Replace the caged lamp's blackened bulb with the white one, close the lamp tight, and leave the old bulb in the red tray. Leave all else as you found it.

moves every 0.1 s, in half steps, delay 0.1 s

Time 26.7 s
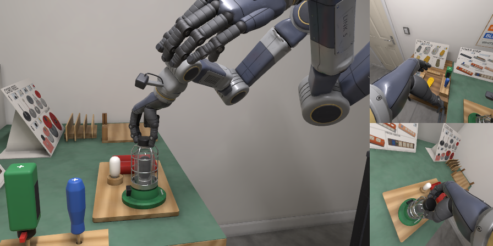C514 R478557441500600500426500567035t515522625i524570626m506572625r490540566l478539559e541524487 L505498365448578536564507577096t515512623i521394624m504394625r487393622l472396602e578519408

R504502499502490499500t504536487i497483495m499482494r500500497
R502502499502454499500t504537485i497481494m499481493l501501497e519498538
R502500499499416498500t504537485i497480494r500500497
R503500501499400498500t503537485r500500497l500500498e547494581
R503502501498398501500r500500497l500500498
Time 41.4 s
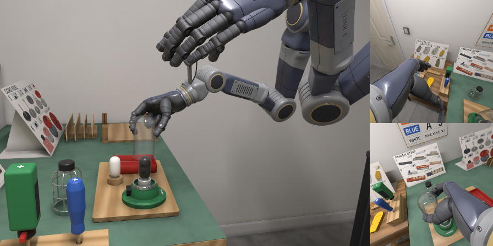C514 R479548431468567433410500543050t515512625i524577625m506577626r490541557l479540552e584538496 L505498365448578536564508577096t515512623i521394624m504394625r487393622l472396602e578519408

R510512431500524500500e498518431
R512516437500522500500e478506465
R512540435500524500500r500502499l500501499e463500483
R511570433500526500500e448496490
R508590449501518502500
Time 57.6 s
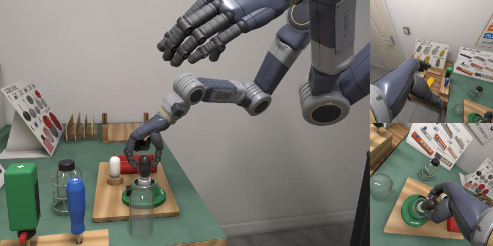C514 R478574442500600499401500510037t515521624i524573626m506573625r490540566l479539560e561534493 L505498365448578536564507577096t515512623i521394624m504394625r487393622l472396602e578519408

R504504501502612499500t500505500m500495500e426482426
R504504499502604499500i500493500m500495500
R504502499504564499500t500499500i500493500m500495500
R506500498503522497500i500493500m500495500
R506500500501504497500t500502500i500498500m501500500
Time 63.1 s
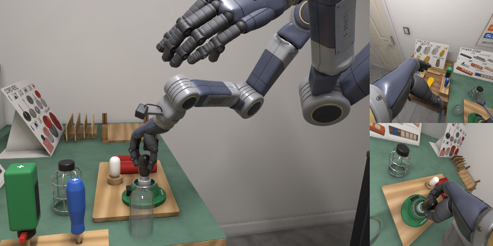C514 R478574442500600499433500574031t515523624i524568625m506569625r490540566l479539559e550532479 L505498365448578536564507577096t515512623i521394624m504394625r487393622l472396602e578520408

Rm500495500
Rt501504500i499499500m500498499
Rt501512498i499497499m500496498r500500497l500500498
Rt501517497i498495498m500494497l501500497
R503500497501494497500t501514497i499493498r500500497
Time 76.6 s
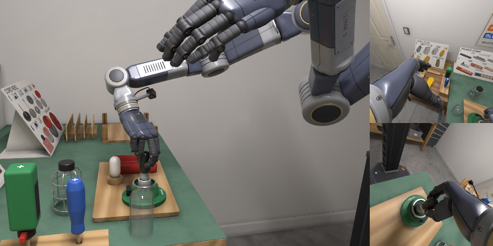C514 R478572442500600499569500428024t515527624i524566626m507567625r490543556l478542551e525503487 L505498365448578536564507577096t515512623i521394624m504394625r487393622l472396602e578519408

R504498499501500502500
hold
hold
R503480497500502500500
R501462497500508500500
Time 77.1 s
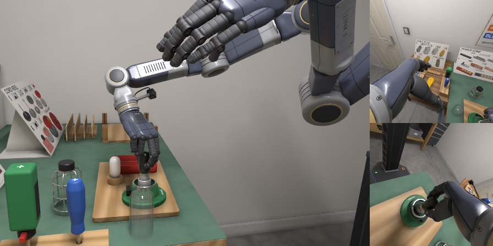C514 R478572442499600500569500428024t515526624i524566626m507567625r490543556l478542551e525503487 L505498365448578536564507577096t515512623i521394624m504394625r487393622l472396602e578519408

R502450499500532500500
R503448501500556500500e533506565
R501454510501568497500e539508565
R498462520502572493500e540510556
R493478530502574487500e539512546
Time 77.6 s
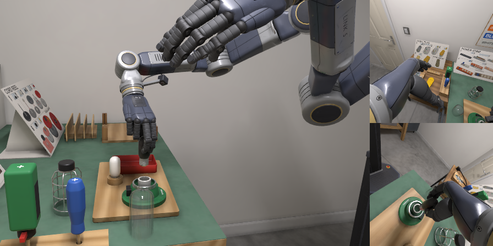C514 R478561442500600501539501408024t515526624i524566626m507567625r490543556l478542551e531504500 L505498365448578536564507577096t515512623i521394624m504394625r487393622l472396602e578519408

R488492540501574483500
R486498545498572482500
R487498549496570482500
R488500553494570483500m499494498e542512530
R489500554492572484500e544512529
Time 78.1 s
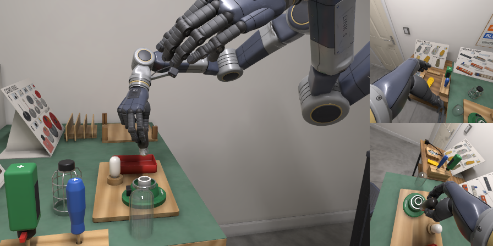C514 R475558454515599495471499404024t515526624i524566626m507567625r490543556l478542551e543509511 L505498365448578536564507577096t515512623i521394624m504394625r487393622l472396602e578519408

R490502552490572484500e548518524
R490504552489572485500e549522519
R490506552485570486500e552524516
R492510551482570489500e556528509
R492516551480570490500e559534501
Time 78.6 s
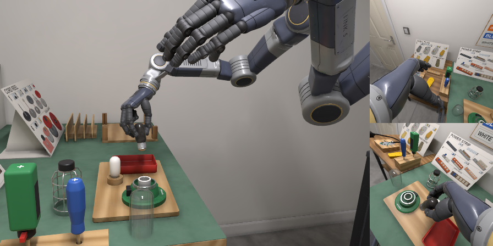C514 R471559468519594472417500445024t515527624i524566626m506567625r490543556l478542551e557514518 L505498365448578536564507577096t515512623i521394624m504394625r487393622l472396602e578520408

R494520551477570493500e559538493
R495524548475568496500e562542483
R497530547475568500500e562546471
R497534547473568503500e562552458
R498536545473568507500e557554445
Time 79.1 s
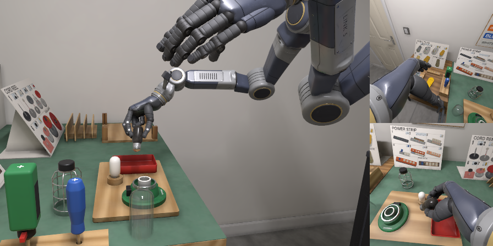C514 R467566483491582444401500515024t515527624i524566626m506567625r490543556l478542551e578528512 L505498365448578536564507577096t515512623i521394624m504394625r487393622l472396602e578519408

R498536543474566511500
R498534537477562512500
R501528529482550510500
R502518518488536508500
R501508510496518506500
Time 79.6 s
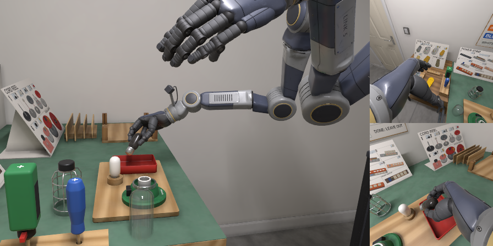C514 R465574493452566442423501564024t515527624i524566626m506567625r490543556l478542551e588539493 L505498365448578536564507577096t515512623i521394624m504394625r487393622l472396602e578519408

hold
hold
hold
hold
R503498497
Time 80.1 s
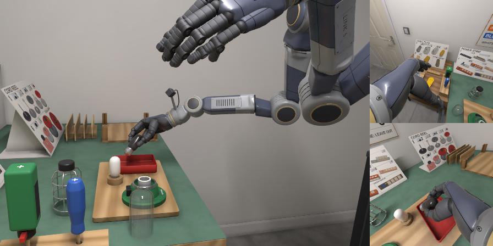C514 R465575494448565444427500568024t515527624i524566626m506567625r490543556l478542551e588540492 L505498365448578536564507577096t515512623i521394624m504394625r487393622l472396602e578519408

R501508496t500512497i499493498m501497500
R499528496500502500500t500510498i499494498m501498500
R499544496t500508498
R500554494t501507498i499495498e489492518
R501548496502500499500t501506499i499495499r500500501l501499501e488492521
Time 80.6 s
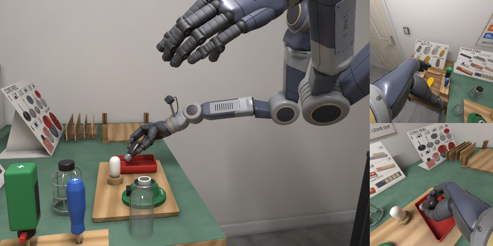C514 R464582493448565444427500568025t514526624i524566625m507568626r490543556l478542551e587540492 L505498365448578536564507577096t515512623i521394624m504394625r487393622l472396602e578519408

R502532499505500496500i499496499r500499502l501499502e489498506
R504516499509500490500t502506499
R506510498516498484500t502506499r500499502l500500502
R506508500521500482500
R507508502523500480500i499497499m500498499
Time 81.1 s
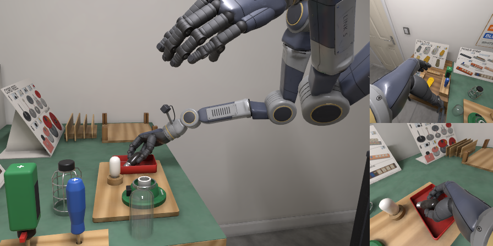C514 R464590494456576452427500568026t515525625i524565625m507567626r490542559l478541553e584540491 L505498365448578536564507577096t515512623i521394624m504394625r487393622l472396602e578519408

R505508503522500478500t500506499r500500501l501499501
R503508503523500480500
R503510501523500480500
R504508499523500480500t500506499
R504508499520500483500i500497500
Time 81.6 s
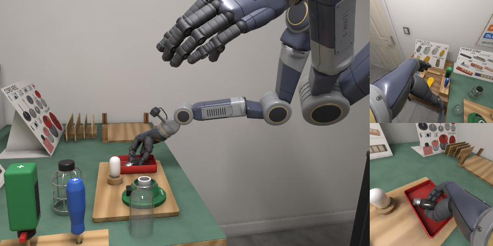C514 R465593495470590468427500568027t515525625i523566625m507568626r490542560l479540554e580540490 L505498365448578536564507577096t515512623i521394624m504394625r487393622l472396602e578519408

R504510499514500487500r500500501
R504510499509500490500t500503500i500498500m500499500
Rt499500500i499499499m500501500r500500499
Rt499499500i499501499m500502500r500500499
Rt500498500i500503500m500504500
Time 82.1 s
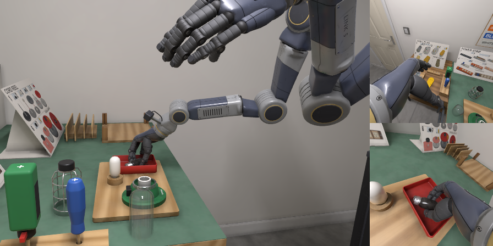C514 R466595495478595477427500568029t516523625i524567625m507568626r490542560l479540554e576539491 L505498365448578536564507577096t515512623i521394624m504394625r487393622l472396602e578520408

Rt500497499i500504500m500505500
Rt500494499i500506500m500509500r500500502l500500501
Rt500496499i500505500m500508500r500498503l500500503
Rt500498500i500504500m499507500r500499505
Rr500499503l500500503
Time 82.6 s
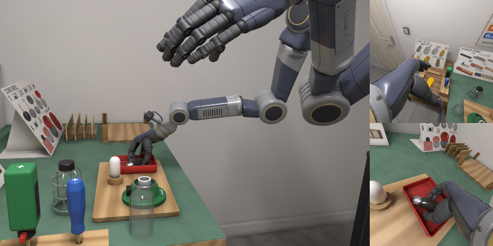C514 R466595495478595477427500568042t515518624i524574625m507576625r490541562l479540556e576539491 L505498365448578536564507577096t515512623i521394624m504394625r487393622l472396602e578519408

R502498499r500500502
Rr500500502
Rm500500501l500499501
hold
Rm500499501
Rl501500501
R502490499t500499500i500502500m500501501
R502474499
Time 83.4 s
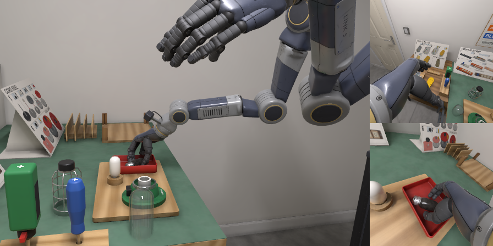C514 R466595495478595477427500568043t515518624i524575625m506577625r490540566l479539559e576539491 L505498365448578536564507577096t515512623i521394624m504394625r487393622l472396602e578519408

R501450497502494499500m500500499
R501428497506480494500t500499500m500499499e491486530
R498416494510464492500e481474549
R494416487514452491500
R489432474516444490500
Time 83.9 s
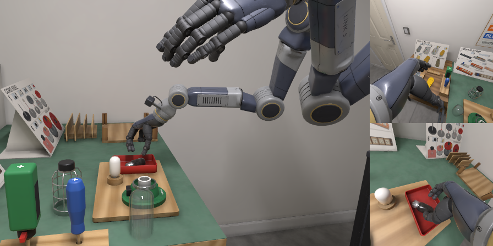C514 R465578495486597479415500553045t515517624i524577625m506577625r490540566l479539560e573535500 L505498365448578536564507577096t515512623i521394624m504394625r487393622l472396602e578519408

R482454460515442493500
R478476448513442495500
R475490439512440498500
R474498435511440501500e450464519
R476500434511440502500e448464514
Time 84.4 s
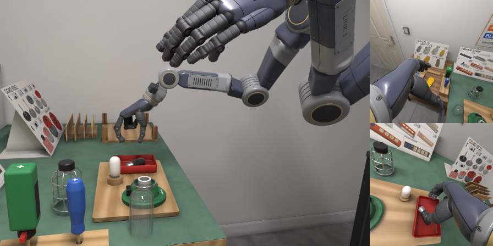C514 R461570484500599488400501505045t515517624i524577625m506577625r490540566l479539560e563527507 L505498365448578536564507577096t515512623i521394624m504394625r487393622l472396602e578519408

R476500436510442503500
R477500438510444505500
R480500448508452506500
R486498460506464504500
R494498477503478503500
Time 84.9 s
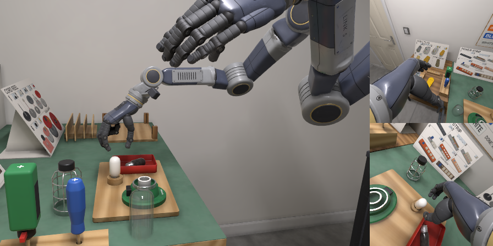C514 R454571468501600499411500454045t515517624i524577625m506577625r490540566l479539560e549519507 L505498365448578536564507577096t515512623i521394624m504394625r487393622l472396602e578519408

R501498489
hold
hold
hold
R500516500
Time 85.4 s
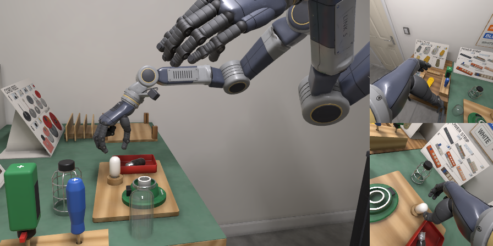C514 R452571465500600500416500445045t515517624i524577625m506577625r490540566l479539560e547518506 L505498365448578536564507577096t515512623i521394624m504394625r487393622l472396602e578519408

R499534503
R501546502
R503552501t500504500i500497500m500496500
R504548499t500505500i500496500m500495500e495506487
R504538499t500505500i500496500m500495500
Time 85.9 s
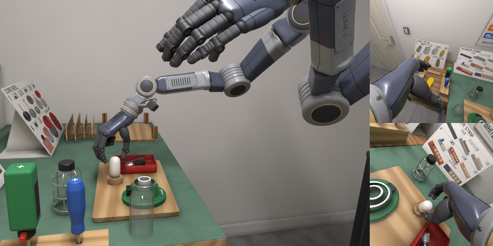C514 R452580465500600500416500446044t515517624i524576625m506576625r490540566l479539560e547520503 L505498365448578536564507577096t515512623i521394624m504394625r487393622l472396602e578519408

R504520499t500504500i500496500m500495500
Rt500504500i500496500m500495500
Rt500504500i500496500m500495500
Rt500504500i500496500m500495500
Rt500499500i500496500m500499500
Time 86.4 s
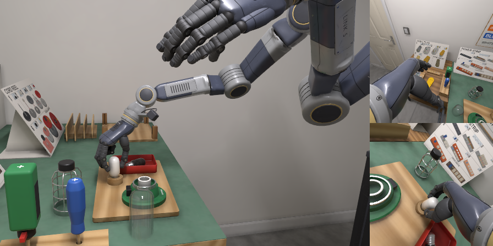C514 R452586465500600500416500446030t515524624i524570625m506568625r490540566l479539560e546521501 L505498365448578536564507577096t515512623i521394624m504394625r487393622l472396602e578519408

Ri500496501
Ri500499501m500501500
Rt500509499i500500499m500496499r500500499l500500499
Rt501514497i499497498m500494498r500500497l500500497
Rt500510498
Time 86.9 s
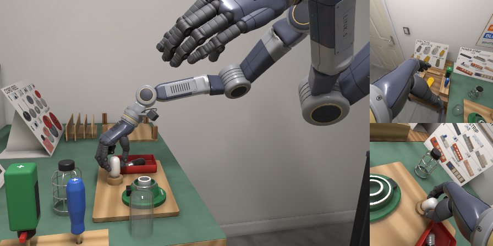C514 R452586465500600500416500446028t515524625i524567626m506567625r490540566l479539560e547521501 L505498365448578536564507577096t515512623i521394624m504394625r487393622l472396602e578519408

Rt500510498i499495499m500494498r500500497l501500497
Rr500500497l501500498
Rt501511498l501500498
Rt501511497i500495499m500494498r500500497l500500498
R504496499t501512497l500500498
